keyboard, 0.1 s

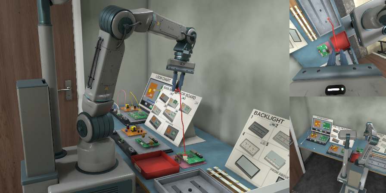R 135 230 1123, -16 98 -11, -98 -17 -7, 14. Base. Camera 1431, 0 23 97, 100 0 0

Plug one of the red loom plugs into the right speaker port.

> x14
